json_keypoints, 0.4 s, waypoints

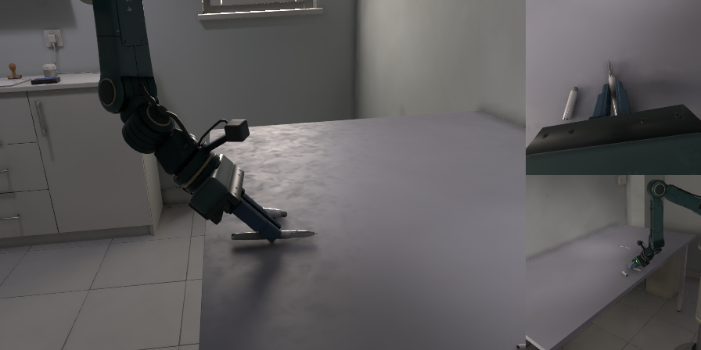R 414 -147 18, 44 -56 -71, -78 -62 0, 11. Camera -33 -518 311, 72 61 -34, 63 -77 -5
{"arm": {"points": [361.3, -80.2, 103.1, 425.8, -137.4, 18.2, 401.9, -156.4, 18.3]}}

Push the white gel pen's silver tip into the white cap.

{"arm": {"points": [375.0, -38.5, 125.4, 429.6, -101.8, 38.7, 413.2, -113.3, 39.1]}}
